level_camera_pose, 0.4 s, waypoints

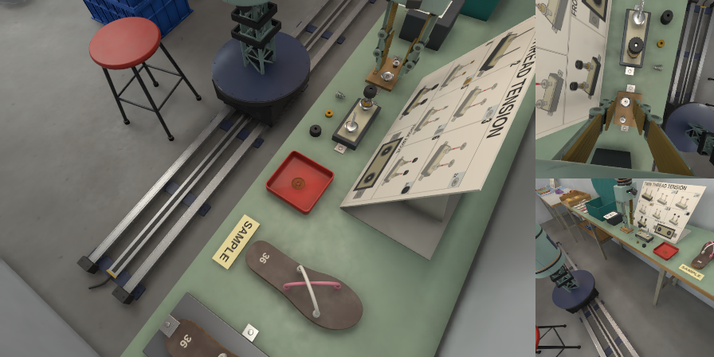R 257 556 585, -1 100 0, -83 -1 56, 42. Camera 1381, -6 89 46, 100 7 0
R564639396499600500417499556042

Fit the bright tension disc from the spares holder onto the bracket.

R564644397500600500417500556042
